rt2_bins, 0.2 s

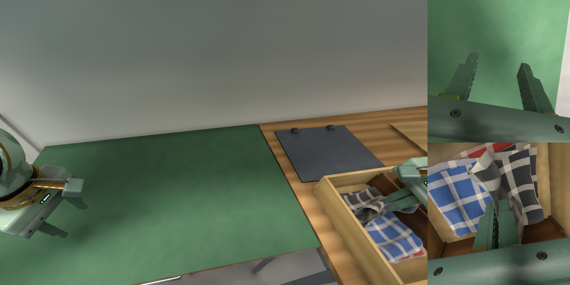R 278 -460 101, 10 3 -99, 99 -3 10, 3. L 369 269 112, 0 1 -100, -93 37 0, 49. Base. Head -10 46. Camera 180 -14 491, 68 -12 -72, -17 -98 0

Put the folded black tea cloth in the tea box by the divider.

0 121 128 120 129 124 128 255 128 128 128 128 128 128 142 128 128 128 128 128
